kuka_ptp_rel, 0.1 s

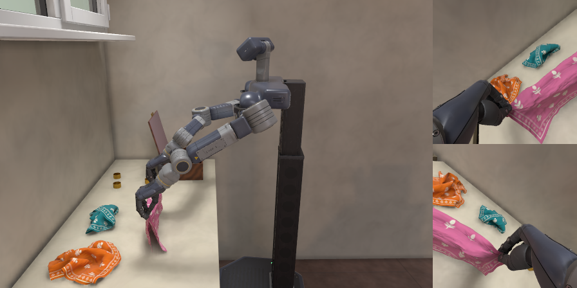R joints -38 81 -89 42 43 -74 80, 478 292 959, 6 1 -100, 99 15 6, 0, tips 15 37 125, 22 49 125, 8 51 126, -13 47 122, -28 49 109. L joints 95 104 -120 87 120 -22 -18, 421 559 963, 6 1 -100, -99 -15 -6, 0, tips 13 -47 122, 22 -48 125, 3 -46 125, -12 -47 122, -28 -49 109. Torso joints 612. Base. Camera 42 1574 1542, 12 -95 -29, -99 -13 0

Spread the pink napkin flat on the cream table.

R: PTP_REL {A1 1.10, A2 0.04, A3 0.01, A4 0.30, A5 0.09, A6 0.46, A7 -0.69}
L: PTP_REL {A1 -0.71, A2 0.00, A3 0.31, A4 0.61, A5 -3.12, A6 0.48, A7 3.61}
